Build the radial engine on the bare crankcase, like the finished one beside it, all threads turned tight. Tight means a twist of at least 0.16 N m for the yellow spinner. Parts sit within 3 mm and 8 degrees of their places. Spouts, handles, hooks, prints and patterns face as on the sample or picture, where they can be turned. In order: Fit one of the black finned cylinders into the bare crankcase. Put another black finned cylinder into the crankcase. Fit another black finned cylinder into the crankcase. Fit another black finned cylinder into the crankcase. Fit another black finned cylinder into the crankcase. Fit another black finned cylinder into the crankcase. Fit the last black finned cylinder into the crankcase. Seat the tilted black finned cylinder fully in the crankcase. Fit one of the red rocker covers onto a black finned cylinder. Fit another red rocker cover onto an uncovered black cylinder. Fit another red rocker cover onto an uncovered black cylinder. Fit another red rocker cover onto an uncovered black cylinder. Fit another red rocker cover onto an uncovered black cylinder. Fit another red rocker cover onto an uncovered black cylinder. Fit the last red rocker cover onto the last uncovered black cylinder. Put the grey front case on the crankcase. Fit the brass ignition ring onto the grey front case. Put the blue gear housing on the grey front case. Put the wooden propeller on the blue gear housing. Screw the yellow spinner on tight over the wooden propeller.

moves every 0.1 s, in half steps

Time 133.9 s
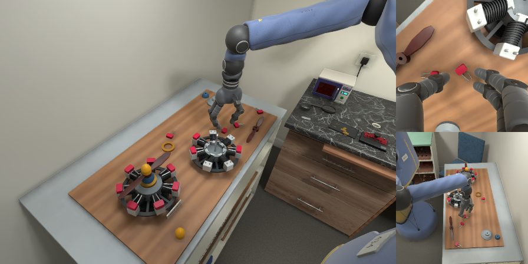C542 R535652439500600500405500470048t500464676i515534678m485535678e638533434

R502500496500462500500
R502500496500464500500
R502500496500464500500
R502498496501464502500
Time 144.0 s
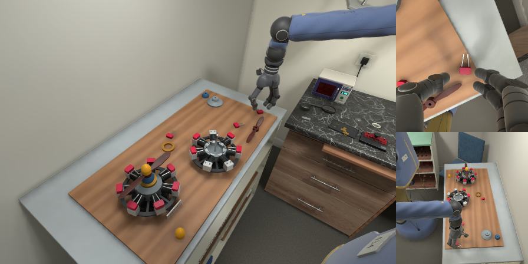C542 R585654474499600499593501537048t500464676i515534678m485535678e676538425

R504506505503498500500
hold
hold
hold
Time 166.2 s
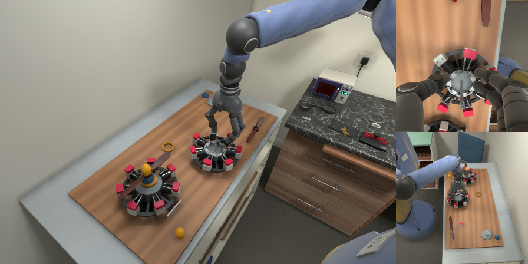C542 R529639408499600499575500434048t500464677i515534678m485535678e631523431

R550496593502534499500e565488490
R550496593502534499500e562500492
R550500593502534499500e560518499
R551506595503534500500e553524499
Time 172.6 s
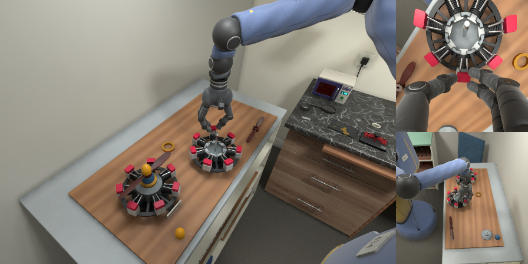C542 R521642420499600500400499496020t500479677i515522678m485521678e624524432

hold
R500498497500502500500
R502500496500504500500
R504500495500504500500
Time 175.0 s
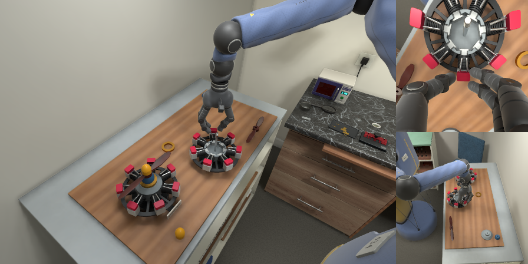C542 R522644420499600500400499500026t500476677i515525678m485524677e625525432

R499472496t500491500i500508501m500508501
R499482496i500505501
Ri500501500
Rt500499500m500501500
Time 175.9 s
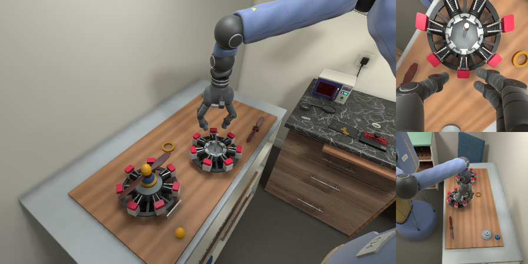C542 R522640419499600500400499500061t500457680i515541681m485541681e625523431

Rt500452497i500549497m500549497
hold
Rt500483495
Ri500507498
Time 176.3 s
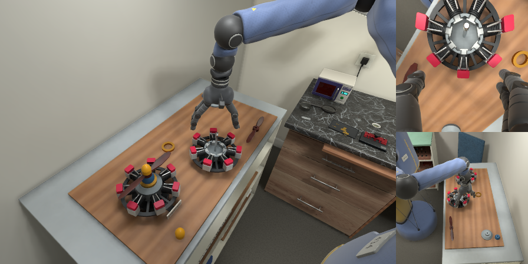C542 R522640419499600500400499500152t500410677i515588679m485588679e625523431

Rt500497499
Rt500503500i500496500m500497500
R500498500t500512500i500488500m500489500
R501498504t500512500
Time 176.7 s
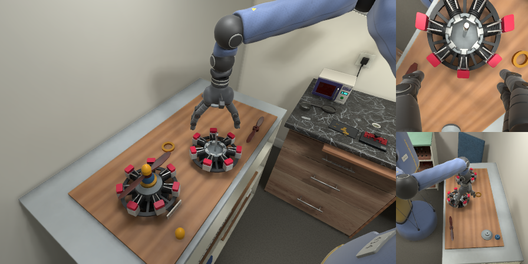C542 R522640420499600500400499500150t500413677i515585679m485585679e625523431

R501498512500498500500t500510499i500490499m500490499
R502498519500494500500t500508499i500490499m500490499
R502500529500490500500t500506500i500489500m500490500
R503502533500486500500t500506500i500488500m500489500
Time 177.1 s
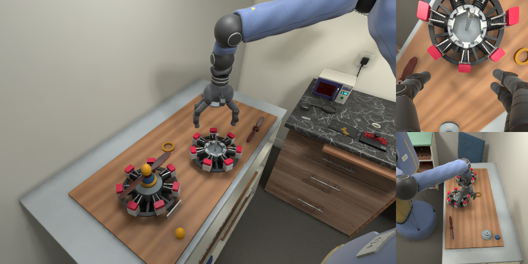C542 R523641424499600499400499495123t500425677i515571678m485571678e626524432

R502502539500484500500t500506500i500488500m500488500e504502502
R503502543502482499500t500507500i500488500m500489500e503500500
R503502543503482500500t500508500i500488500m500489500e503502500
R505502542501482502500t500508500i500488500m500488500
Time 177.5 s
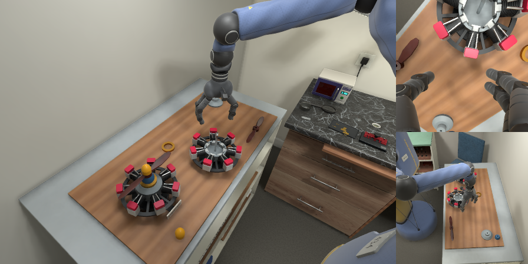C542 R523642434499600499402499482102t500433677i515557678m485559678e627524432

R504500545500482500500t500509500i500488497m500488500
R504502545500482500500t500509500i500488492m500488495
R503502543503482500500t500509500i500488487m500488489
R503502543503482500500t500509500i500488485m500487483
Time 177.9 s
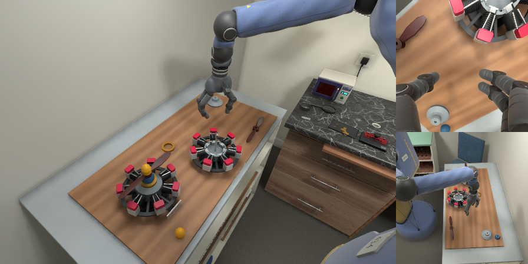C542 R524643444499600499405499469076t500443677i515541671m485543674e628525432

R503502543502482499500t500509499i500496493m500490487
R504502545500482500500t500511492i500496495m500497493e493502501
R504502545501482502500t500512487i500498498m500498497
R504502545503480500500t500513484
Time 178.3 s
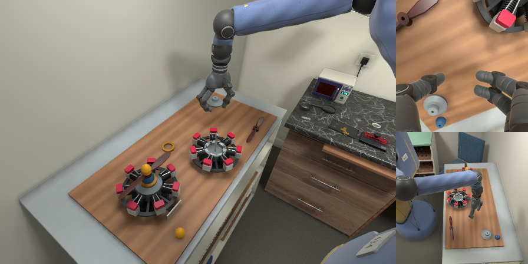C542 R525644455499600499410499456054t500457670i515534661m485534661e627525432

R505502542502480499500t500510492i500500499
R503502543502482499500t500507500i500494497m500493498
R503502543501482502500t500498501i500499499m500499500
R504502545501482502500t500500496
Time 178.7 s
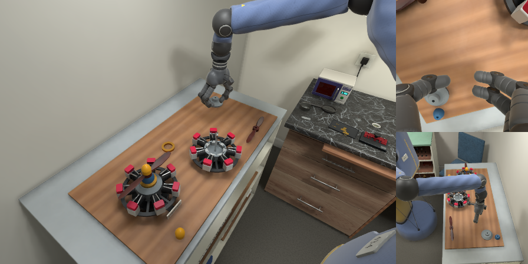C542 R526645465499600499418499443041t500466663i515530659m485530659e625525432

R504502545503482500500t500501497i500499500m500499500
R503500543502482499500t500508496i500494498m500494498e480500500
R503500543500482500500t500499500i500500501m500499500e480500500
R503500543501482502500t500499499i500503501m500503501e481506502
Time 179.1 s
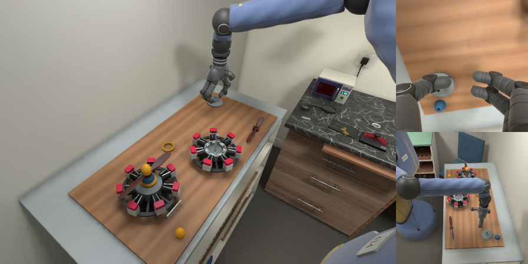C542 R527646475499600499427499432035t500470659i515528658m485527659e622525432

R504504545503482500500e485522507
R504502545503482500500e486532511
R506504543502482499500e485528509
R505504542502482499500e478518504
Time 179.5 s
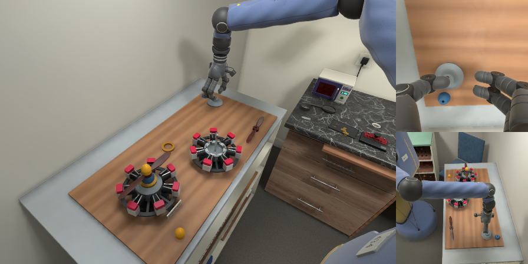C542 R529648486500600499437499423043t500467659i515532660m485532660e620529433

R502502542501482502500e474512502
R502504539501482502500e477512503
R502508529503486500500e479520506
R504512518502490499500e485526507
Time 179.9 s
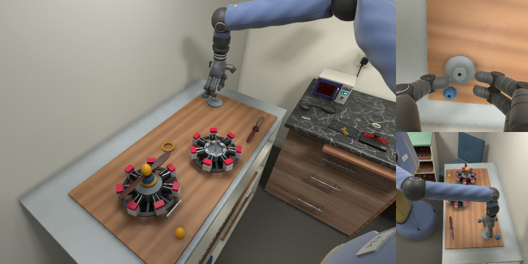C542 R529650494499600500447499415043t500467659i515532660m485532660e616531434

R502514506e492532509
R500514500500498500500e496530508
R499512498e494522505
R500504497e494514502
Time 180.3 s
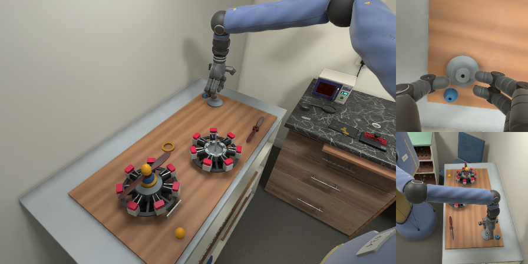C542 R529653496499600499450499414043t500467659i515532660m485532660e616535435

R499500496
hold
hold
hold
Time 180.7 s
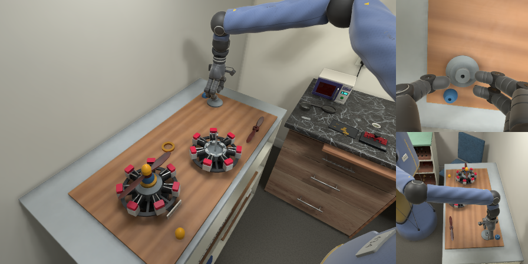C542 R529654496499600499450499414043t500467659i515532660m485532660e616536435

R500504497
R500512497
R500518497503500500500
R500520497
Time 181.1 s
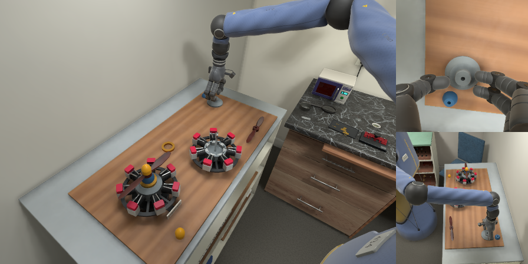C542 R529658496499600500450500414043t500467659i515532660m485532660e616537436

R502516496
R502508496
R500502497
hold
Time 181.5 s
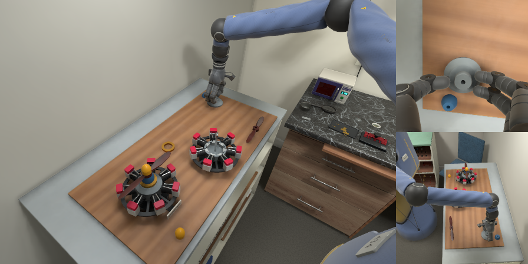C542 R529660496499600501450500414043t500467659i515532660m485532660e616539436

hold
Rt500506500i500496500m500496500
Ri500495500m500495500
Rt500506500m500495500
Ri500495500m500495500
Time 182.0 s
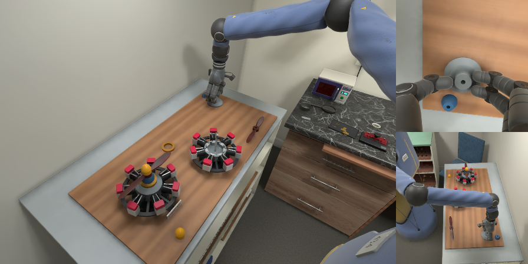C542 R530660496499600501450500414032t500473659i515528660m485527660e616539436

Rt500502500i500495500m500495500
Rm500495500
Rt500502500i500495500m500495500
Rt500503500i500495500m500495500
